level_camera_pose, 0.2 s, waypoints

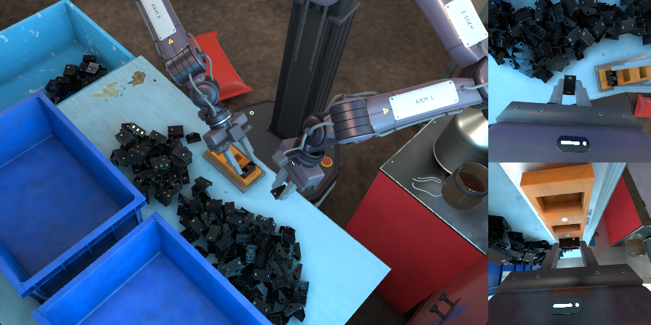R 62 991 617, 49 71 -50, 71 0 70, 41. L 142 939 517, -30 94 -16, -47 0 88, 22. Base. Camera 1043, 5 85 53, 100 -6 0
R516748404549571450571500570041 L536735379470594484453500588022 B500500500

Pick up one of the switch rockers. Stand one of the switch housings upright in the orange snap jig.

R516749404550571450571500571001 L536735379470594484453500588000
